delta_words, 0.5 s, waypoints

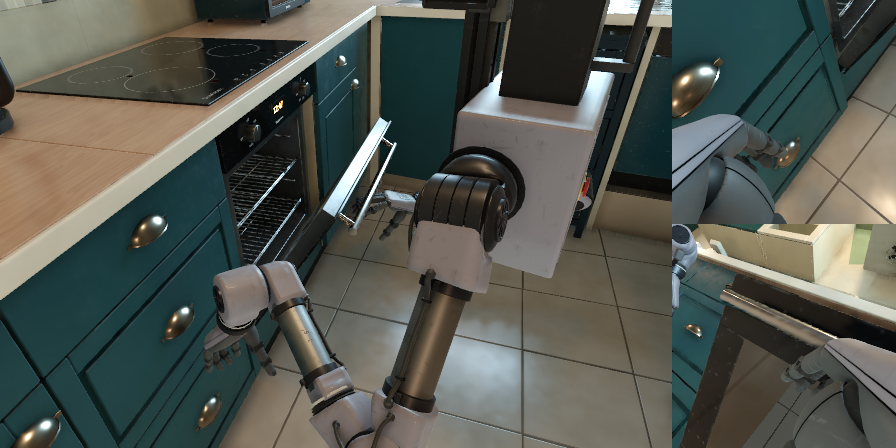R 70 686 1005, -78 59 -20, -57 -81 -15, 96, tips 15 -13 123, 26 106 124, 5 107 125, -16 107 121, -40 102 103. L -191 690 557, 26 95 -16, 77 -31 -56, 96, tips 15 12 123, 26 -105 124, 5 -106 125, -16 -106 122, -40 -102 103. Base. Camera 1219, -2 56 83, 100 4 0

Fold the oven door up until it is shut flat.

R left 92 up 66 away 31 cw 1 tipright 2t500500500i500500500m500510496r500501500l500500500 L left 1 away 1 tipaway 0 B500500500
